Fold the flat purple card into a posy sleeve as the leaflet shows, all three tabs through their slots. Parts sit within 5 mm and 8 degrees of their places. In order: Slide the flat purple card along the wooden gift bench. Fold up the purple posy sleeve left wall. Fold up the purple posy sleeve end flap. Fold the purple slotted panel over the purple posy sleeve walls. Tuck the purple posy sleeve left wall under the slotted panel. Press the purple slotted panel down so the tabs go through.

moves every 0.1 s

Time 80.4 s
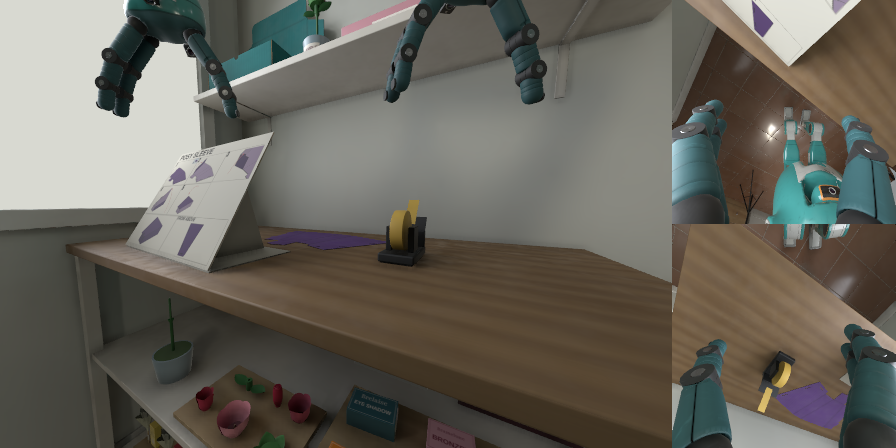C505 R533468311500600500400500490126t500425646i512574647m488574647e602425287 L444465330500600500599500511126t500575645i512426647m488426647e397422274

Lt500499500i500501500m500501500
R507500499500506500500 L508500501501502500500t500491500i500509500m500509500
R517501497501515501500 L521501503502505499500t500488500i500512500m500512500
R528502497502524501500 L535502505504508498500t500489500i500511500m500511500
R536502497503531502500 L545503507506510497500t500492500i500511500m500511500
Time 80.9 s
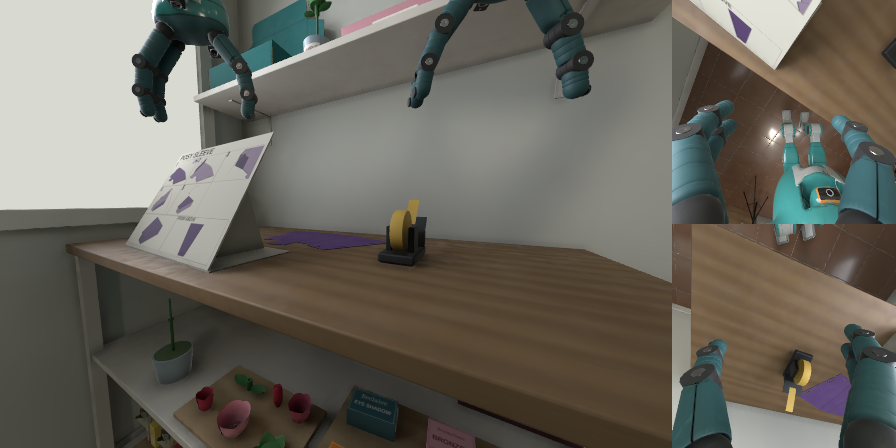C505 R541469310499600502401499517126t500425646i512574647m488574647e608427283 L455466332503600505600497502107t500563646i512439647m488439647e401422276

R539503498503535503500 L550504509506511497500t500493500i500510500m500510500e525496514
R538504500503537503500 L550505510506511498500t500494500i500504500m500504500
R535505502502537503500 L550505510507511498500t500494500i500504500m500504500
R533506504502536504500 L550507511507511498500t500502500i500503500m500503500
R532507506502536505500 L549508513507511498500t500491501i500512500m500512500
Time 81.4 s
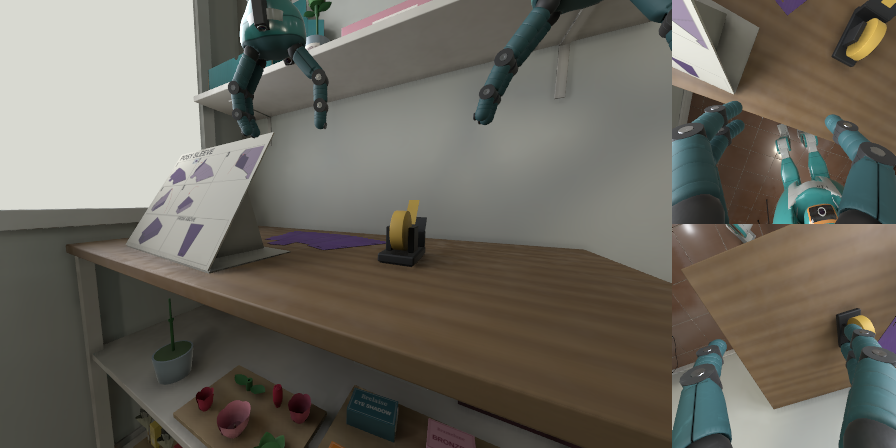C505 R561472311496600509434491575126t500425646i512574647m488574647e623435269 L483469338508598515598495481092t500557646i512447647m488447647e416421285

R531507507503536505500 L549509514507511498500t500498500i500501500m500501500e532503513
R529507509503536506500 L548511516507510498500t500494500i500504500m500504500e533504511
R527508510503536507500 L546512518508510498500t500501499i500496500m500496500e534506511
R525508512502535507500 L544515519507510498500
R523509514502535508500 L543517521507509498500
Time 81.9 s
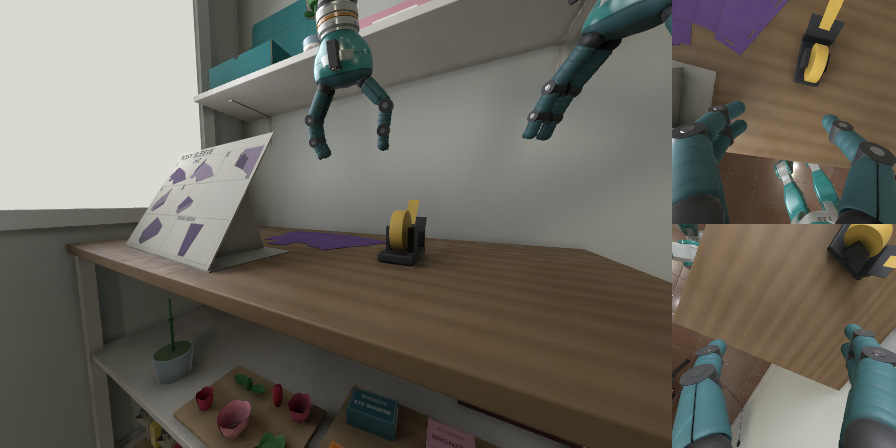C505 R576476317493598517497483598126t500425646i512574647m488574647e631443258 L508475347515596525592496462086t500552646i512449647m488449647e435425292

R522510516502535509500 L541521523507508499500
R521510516503535510500 L540524523507508499500
R520510517503535510500 L538528522507507499500
R519511519502535511500 L534532521506506499500
R515510518501530511500 L526531518504504499500
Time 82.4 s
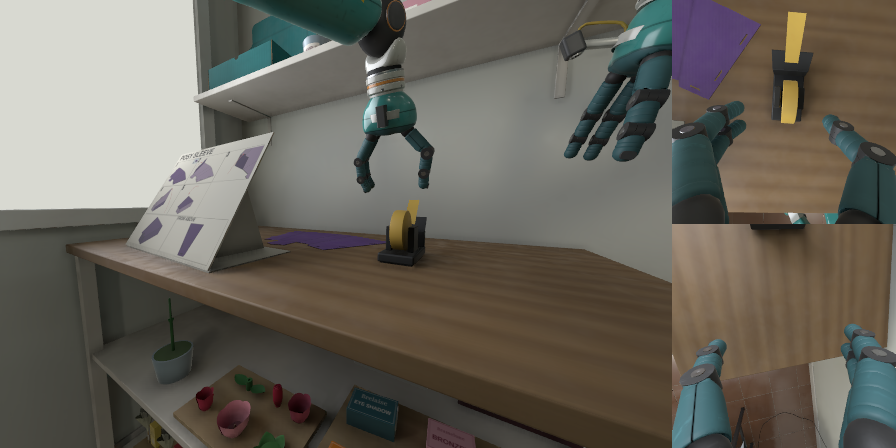C505 R587482326489596527561485578126t500425646i512574647m488574647e634447251 L529490359520592534587499450087t500553646i512449647m488449647e454436297

R511508514501523509500 L517526512503502499500
R506505508501514505500 L508517506
R502502503 L502507502
L500501501500500500500
hold
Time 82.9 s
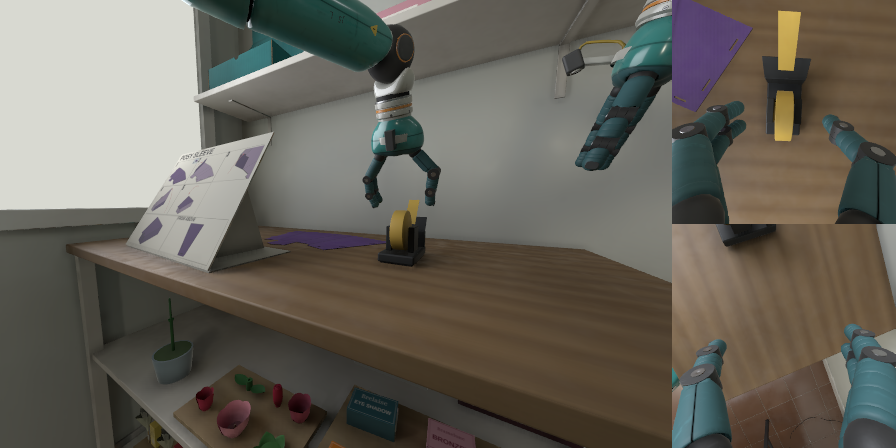C505 R589483329487594530574489566126t500425646i512574647m488574647e635448250 L532496362521591535586500449087t500553646i512449647m488449647e459442298

hold
L500501500t500498500
L501508501t500493500i500504500m500504500
L503517502t500494500
L503524502
L503527503i500504500m500504500
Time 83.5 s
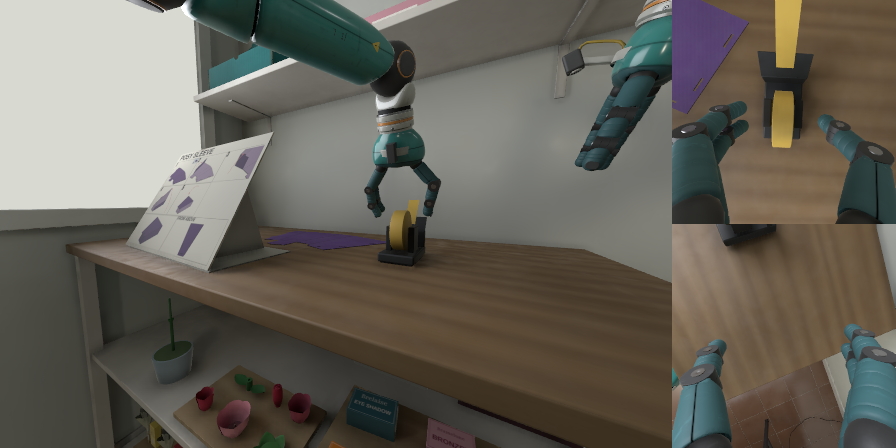C505 R589483329487594530574489567126t500425646i512574647m488574647e635448250 L533503363521591535586500449078t500547646i512452647m488452647e460445299

L504528503i500504500m500504500
L504528503t500504500i500500499m500500499
L502522503t500494500i500506500m500506500
L501515502t500499500i500502500m500502500
L501507501t500493500i500506500m500506500
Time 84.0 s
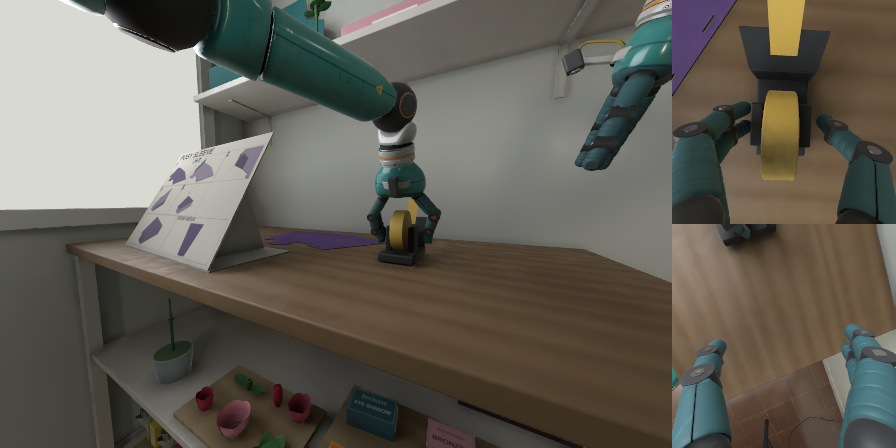C505 R589483329487594530574488567126t500425646i512574647m488574647e635448250 L534515364521591535586500449071t500545646i512457647m488457647e462453300

Lt500500499i500499500m500499500
Li500499500m500499500
Lt500502500
Lt500496500i500505500m500505500
Lt500495501i500505500m500505500
Lt500495500i500505500m500505500
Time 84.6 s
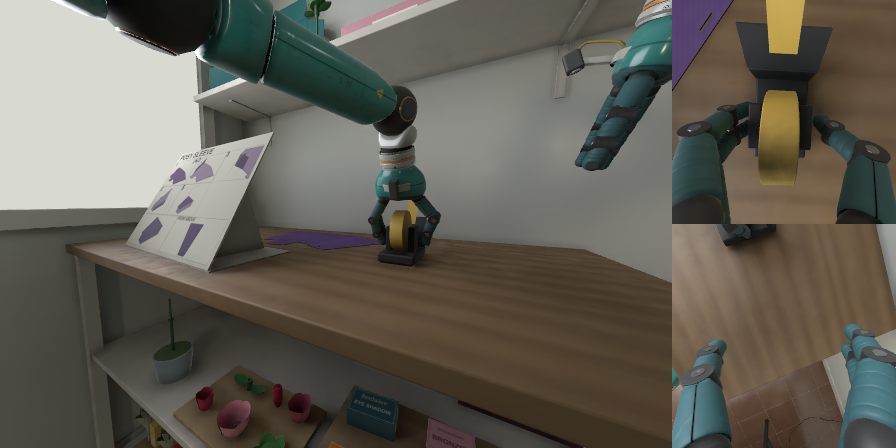C505 R589483329487594530574489567126t500425646i512574647m488574647e635448250 L534516364521591535586500449063t500541646i512461647m488461647e462453300

Lt500495500i500505500m500505500
Lt500495500i500505500m500505500
L500500500t500495500i500500499m500500499
Lt500495500i500499500m500499500
Lt500495500
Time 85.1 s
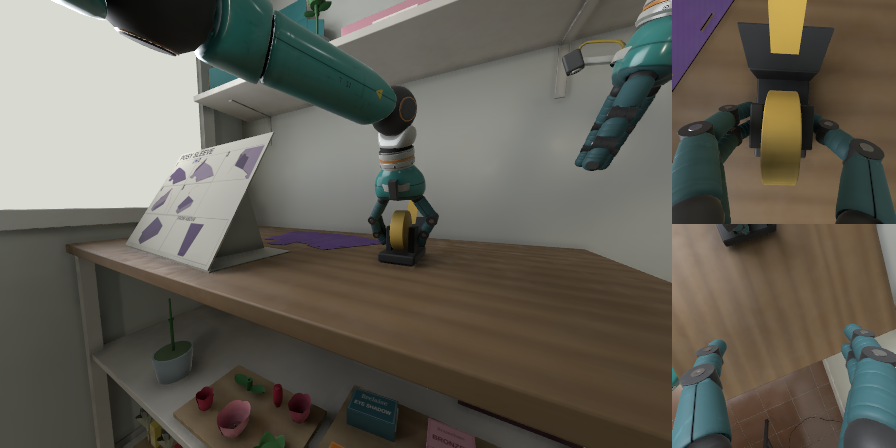C505 R589483329487594530574489567126t500425646i512574647m488574647e635448250 L534516364521591535586500449055t500534646i512462647m488462647e462453300

Lt500495500
Lt500499500
Lt500489498i500510499m500509499
Lt500478493i500519497m500519497
Lt500470488i500525494m500525494
hold
Lt500469488i500525494m500525494
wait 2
L499498500
L499496500
L499493500500499500500
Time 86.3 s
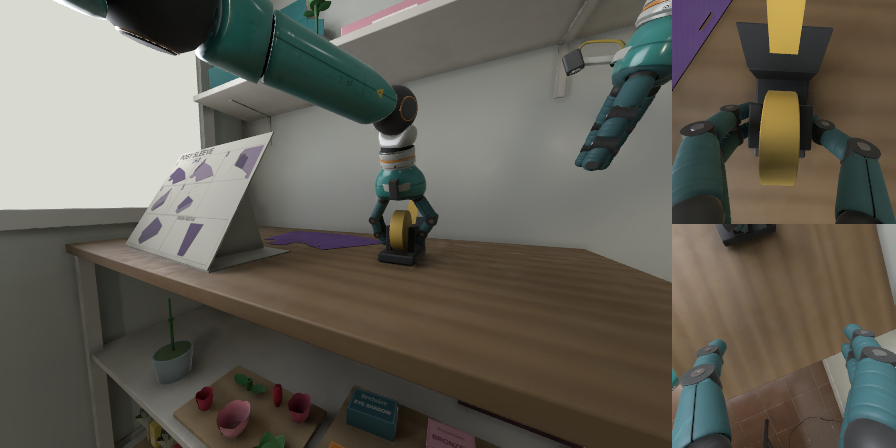C505 R589483329487595530574489567126t500425646i512574647m488574647e634448250 L534516364521592535586500449050t500530645i512464647m488464647e462453300

L500491501
L500489501
L500487501
L500486499
L500486499
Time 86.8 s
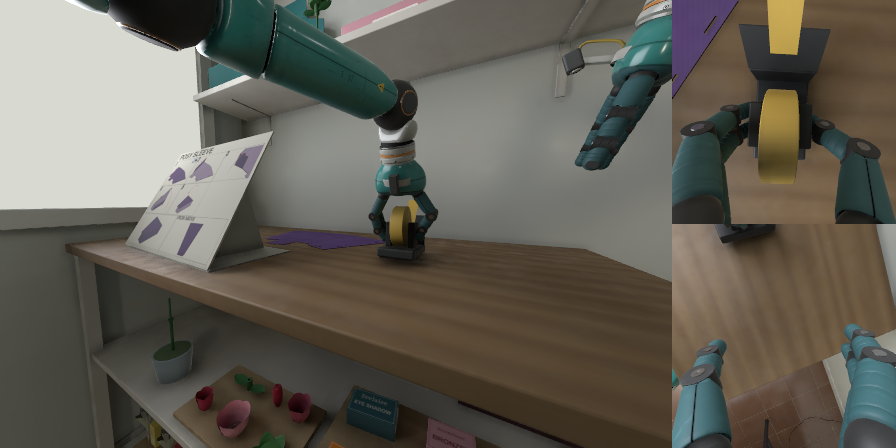C505 R589483329487595530574489567126t500425646i512574647m488574647e634448250 L534514364520592534586500450050t500530645i512463647m488463647e463452299

L500482498
L499495498
hold
hold
hold
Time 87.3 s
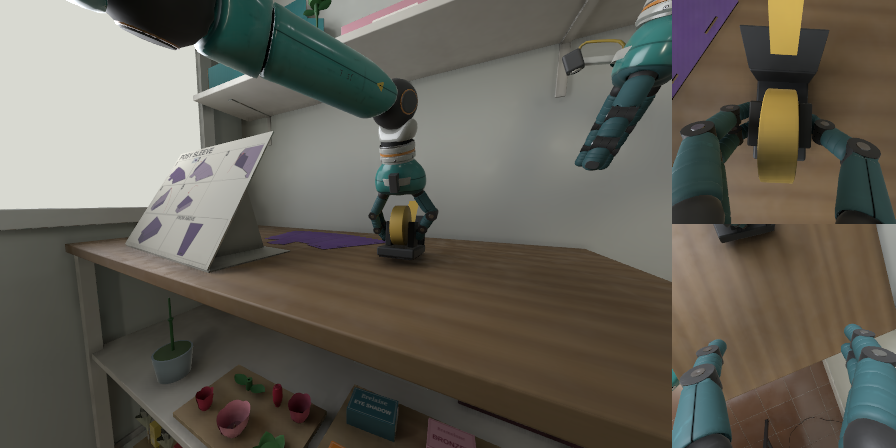C506 R589483329487595530574489567126t500425646i512574647m488574647e634448250 L534514364520592535586500450050t500530645i512463647m488463647e462452299

hold
hold
L500494499
hold
hold
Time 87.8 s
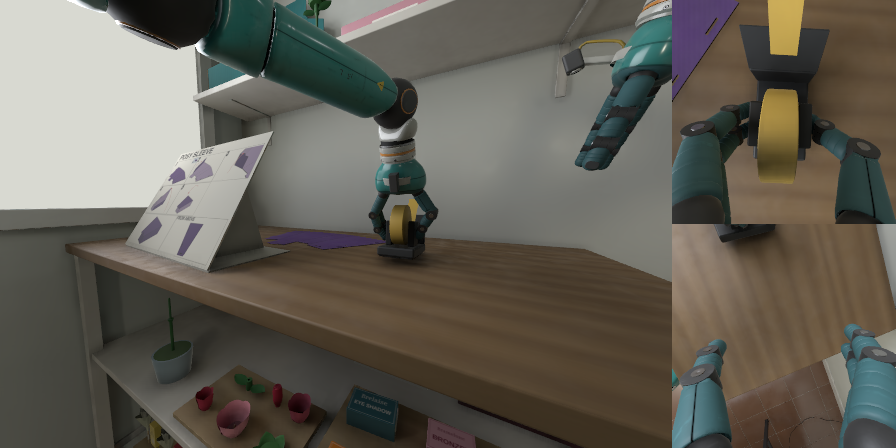C505 R589483329487595530574489567126t500425646i512574647m488574647e634448250 L534513364520592535586500450050t500530645i512463647m488463647e462452299

R495499503501501501500 L496490496
R489499509501502501500 L490486493
R479500520502504502500 L481483489
R470502529503506504500 L475484484501500500500
R465503533504507504500 L471486482
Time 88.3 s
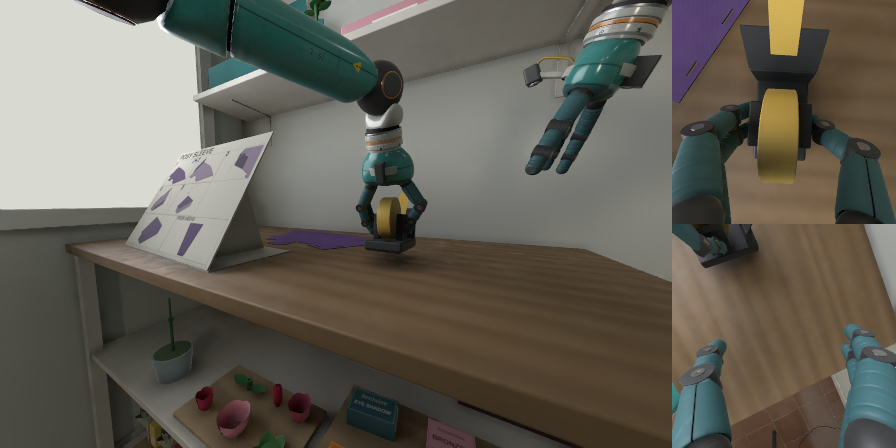C505 R579484340486593534579490561126t500425646i512574647m488574647e632445258 L526509359520591535586500450050t500530645i512463647m488463647e452446300

R465504533504506504500 L470489482
R465505533503505504500 L470491483
R465507532503505504500 L471493482
R464508532503504504500e478492532 L470494482501500500500
R465509531503504503500 L470495482
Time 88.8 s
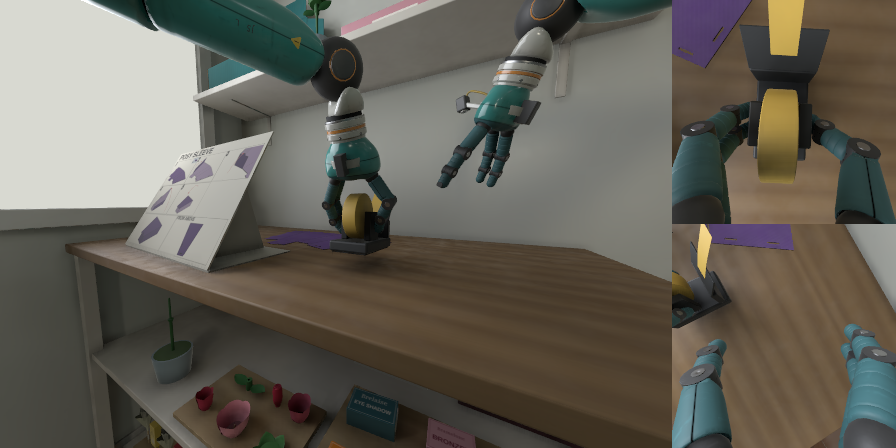C505 R560488358483590540585493553126t500425646i512574647m488574647e621441277 L510508350520591536586500449050t500530645i512463647m488463647e433440298

R465509531503503503500 L470495483
R465511530503503502500 L470494483e470491490
R464511530503503502500 L470495483e470492489
R464513530503502502500 L470495483e470494488
R465514530502502502500 L469495484e471495487
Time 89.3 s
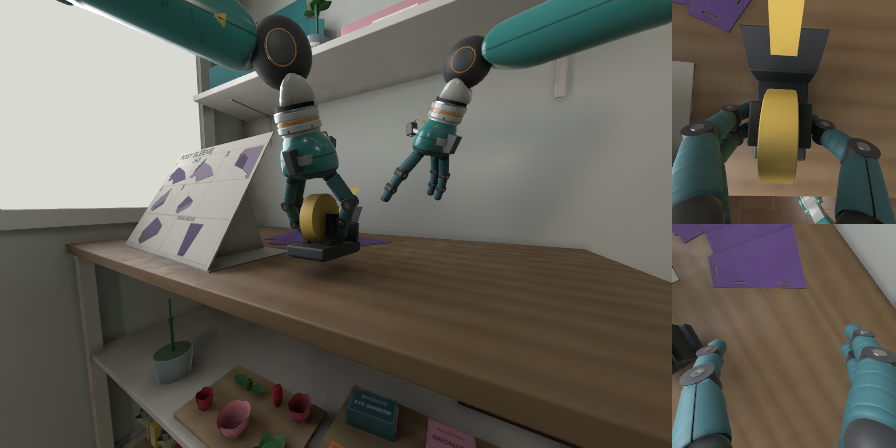C505 R540495375482588545587494548126t500425646i512574647m488574647e606441294 L494508342521591536586500449050t500530645i512463647m488463647e416437293

R466516530502502502500 L469495485e471495485
R466516529502501502500 L469494485e471494483
R466518529502501502500 L470495486e471497483
R467519529502502502500 L476495489e478498486
R468523528 L485496493e487499491
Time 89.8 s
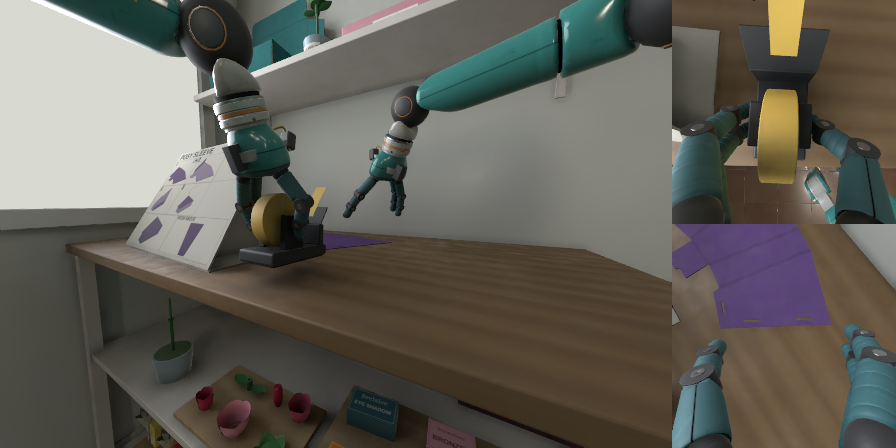C505 R522505392480586547589495545126t500425646i512574647m488574647e586446308 L479508335520591536586500449050t500530645i512463647m488463647e402436285

R470525528502501501500 L493495496e495498495
R473527526 L498494498e497498497
R480523520 Le500499499
R487516513
R494508506
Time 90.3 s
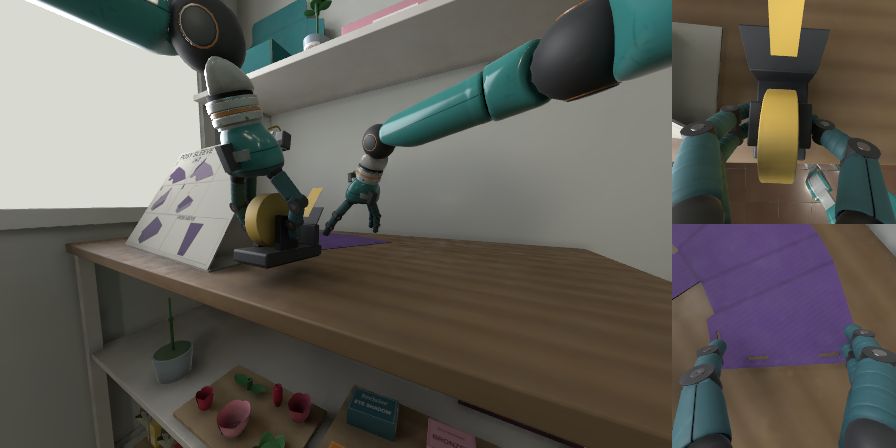C505 R510517403480585548589495545126t500425646i512574647m488574647e568457314 L478508335520591535586500449050t500530645i512463647m488463647e400436284

hold
hold
hold
hold
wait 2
R500498499 L500493498
